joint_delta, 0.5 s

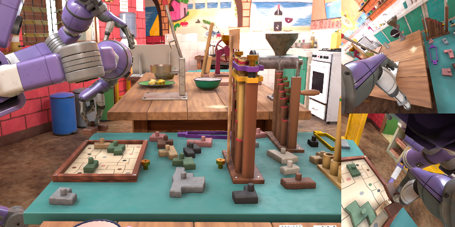R joints -33 135 76 104 136 -102 -114, 405 -169 861, 0 0 -100, -99 11 0, 2, tips 16 36 124, 16 60 125, 7 45 63, -10 43 56. L joints 142 16 -52 82 61 -115 52, 580 49 1094, 0 0 -100, -100 0 0, 96, tips 15 12 123, 21 -106 124, 4 -106 125, -13 -107 122. Torso joints 231. Base. Camera 137 -1226 1128, 45 86 -22, 88 -47 -1

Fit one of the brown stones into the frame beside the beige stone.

R470523486538459524461498t501512496i501490497m500500500r500500500 L500500500501500500500500 B500500500
